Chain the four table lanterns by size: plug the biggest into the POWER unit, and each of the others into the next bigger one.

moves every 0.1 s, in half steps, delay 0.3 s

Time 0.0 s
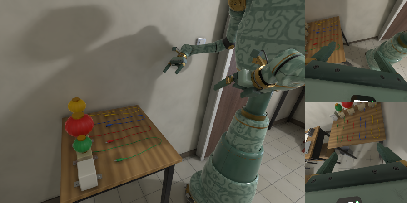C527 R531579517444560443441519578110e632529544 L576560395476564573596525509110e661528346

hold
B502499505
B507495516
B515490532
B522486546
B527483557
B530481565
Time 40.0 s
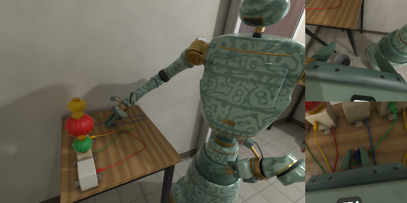C527 R437645448435567463451500587023e524585516 L572627364448564557584525548110e672585339

R490498495e493504492
Re496500498
hold
R502500500500502500477
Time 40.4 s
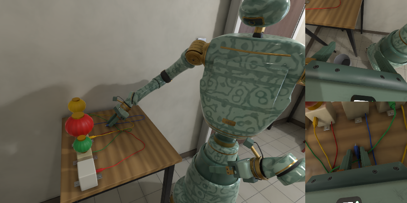C527 R440646450435566463451500587023e526587516 L572627364448564557584525548110e672585339

R500500500
hold
hold
hold
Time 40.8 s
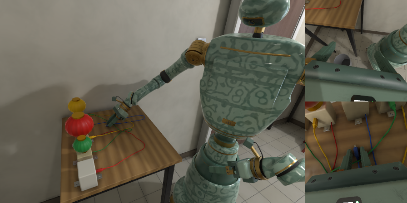C527 R439646450435567464451500587012e526587516 L572627364448564557584525548110e672585339

hold
R501486492
R505472482
R508454463
R512444443
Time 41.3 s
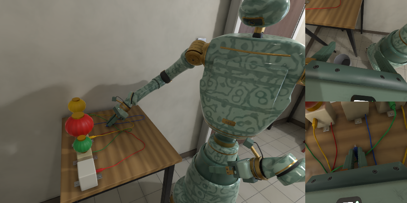C527 R439645449435567464452500588012e526587516 L572627364448564557584525548110e672585339

R521454422
R526472408500502500500
R529484400e497552430
R531492398500502500500e503554420
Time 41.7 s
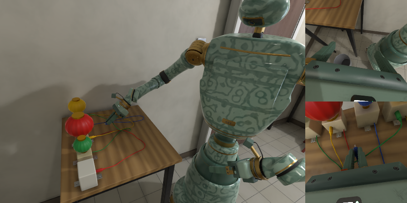C527 R441635439435567464452500588012e525587514 L572627364448564557584525548110e672585339

R531496400e502548416
R529496400498502500500
R524500404498502500500
R516506411500502500500
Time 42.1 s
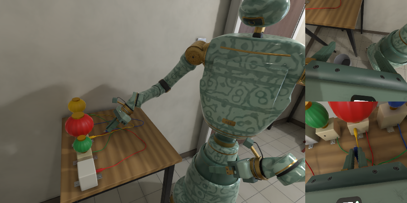C527 R448633417434567465454500589012e523598500 L572627364448564557584525548110e672585339

R503516428
R492520442
R487520459
R486516473
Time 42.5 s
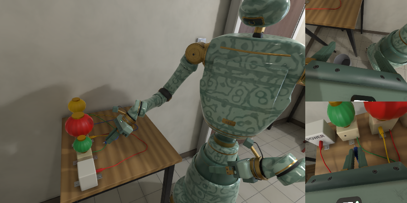C527 R452633397433567466455500589012e524605480 L572627364448564557584525548110e672585339

R491510485
R496506494
hold
R500500500
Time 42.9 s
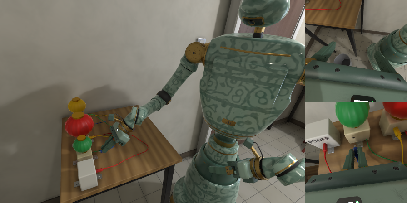C527 R449638388433567466455500589012e521605470 L572627364448564557584525548110e672585339

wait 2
R490498497500502500500
R479498491
R477498489
R479498491
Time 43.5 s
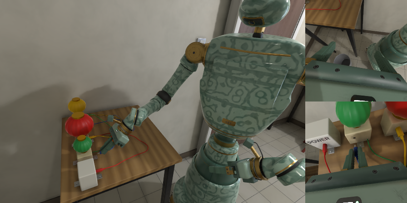C527 R449639388434567466455500589012e521605469 L572627364448564557584525548110e672585339

R484498493
R490498495e499500486
R492498495
R494498496
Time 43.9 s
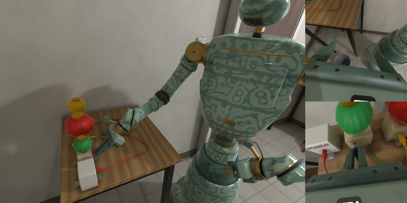C527 R444638386433567467456500590012e518604466 L572627364448564557584525548110e672585339

hold
R496498498
hold
hold
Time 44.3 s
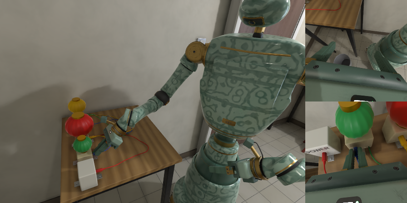C527 R442638385434567467456500590012e518604464 L572627364448564557584525548110e672585339

R490498495
R486498493
R483498491
R486498493
R484496493
hold
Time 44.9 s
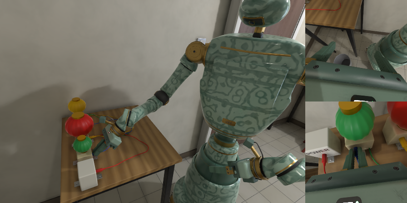C527 R441638384434568467456500590012e517603463 L572627364448564557584525548110e672585339

R484496493
hold
R490496497
R496496498
R500496500
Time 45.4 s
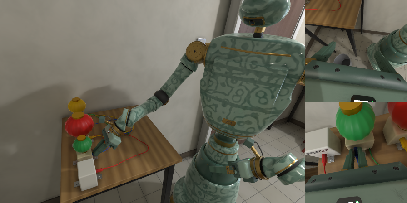C527 R441638384435568467455500589011e517603463 L572627364448564557584525548110e672585339

R502496502
hold
hold
R502496500500500502525
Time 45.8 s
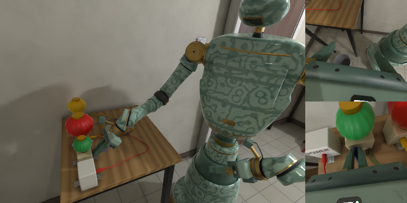C527 R441638384434567467456500590011e517603463 L572627364448564557584525548110e672585339

hold
hold
hold
R502498502
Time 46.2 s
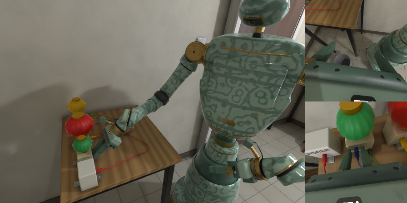C527 R441638384433567467456500590036e517603463 L572627364448564557584525548110e672585339

R508490505
R517478509
R531460516
R546446523500500500517
R556436528
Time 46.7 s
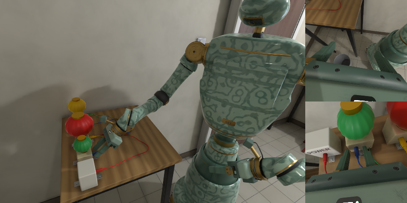C527 R442637385433567467456500590036e518603464 L572627364448564557584525548110e672585339

R560436530500500498528e531516520
R554442529e533516512
R548450523500500500505
R535462516
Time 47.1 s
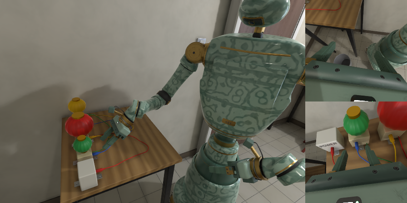C527 R450628388433566467455500590050e522606470 L572627364448564557584525548110e672585339

R523476513
R513486507
R506492504
hold
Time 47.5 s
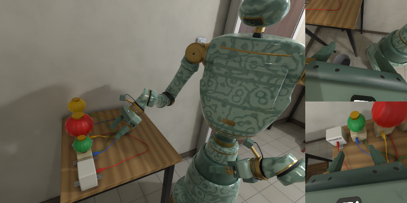C527 R462615394433566466455501589069e527608473 L572627364448564557584525548110e672585339

R502498500
hold
hold
hold
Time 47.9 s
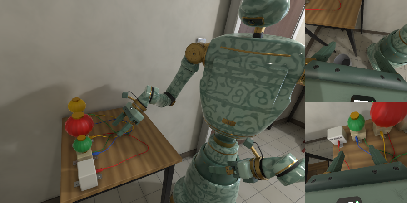C527 R464613396433567466455500589069e528609473 L572627364448564557584525548110e672585339

hold
hold
hold
hold
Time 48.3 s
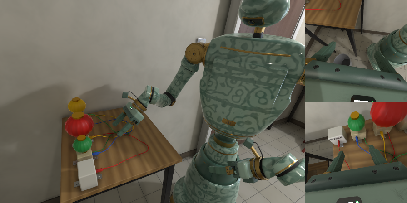C527 R464613395433567466455500590069e528609473 L572627364448564557584525548110e672585339

hold
hold
hold
hold
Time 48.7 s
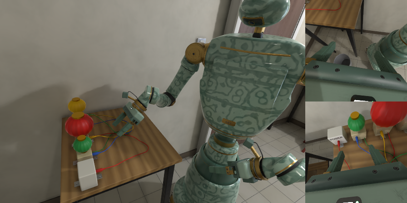C527 R464613395433567466455500589069e528609473 L572627364448564557584525548110e672585339

done
